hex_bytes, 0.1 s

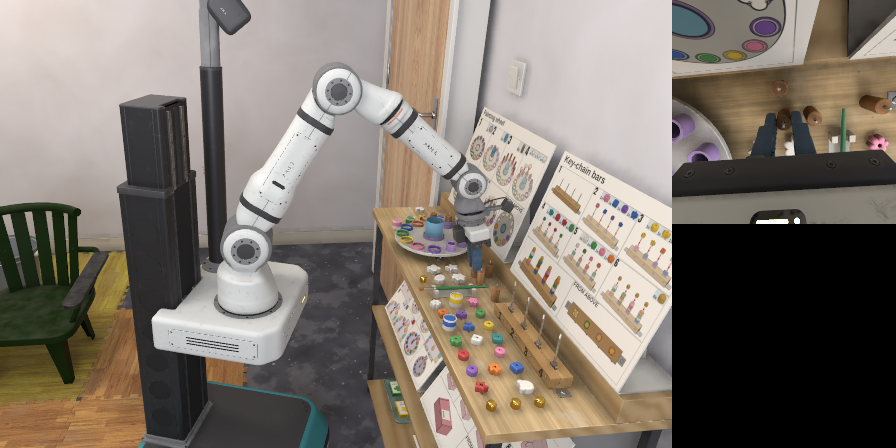R 360 618 1160, 20 98 3, 12 0 -99, 17. Base. Camera 655, 1 41 91, 100 -2 0

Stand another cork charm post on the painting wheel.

8387A471D800800800DF8800800800
